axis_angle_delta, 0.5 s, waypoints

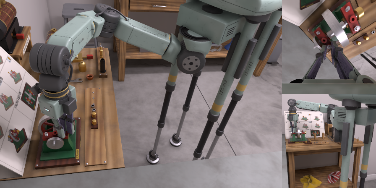R 776 -27 115, 0 0 -100, -94 -35 0, 13. Base. Camera 955 425 666, -56 -51 -65, -73 68 9

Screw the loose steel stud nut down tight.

position: -0.3 -0.1 0.0; rotation: 0.00 0.00 1.00 35.2; gripper: 2.8
base: 0.0 0.0 0.0
